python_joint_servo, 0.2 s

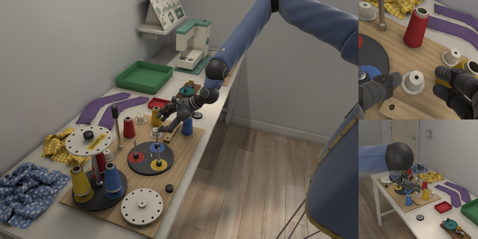R joints 103 30 -127 121 -30 -46 -148, 787 -14 838, 68 29 -67, 56 -80 22, 47, tips 0 -36 176, 15 34 178, -15 34 178. Torso joints 626. Base. Camera 223 684 1503, 45 -67 -58, -81 -58 4
arm.servo_j([1.803, 0.532, -2.212, 2.117, -0.516, -0.795, -2.587])
arm.gripper.move(0.047)
arm.move_thumb(0.000, -0.036, 0.176)
arm.move_index(0.015, 0.034, 0.178)
arm.move_middle(-0.015, 0.034, 0.178)
torso.move(0.626)
base.move(0.000, 0.000, 0.000)

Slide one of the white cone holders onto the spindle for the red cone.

arm.servo_j([1.783, 0.517, -2.215, 2.089, -0.501, -0.799, -2.593])
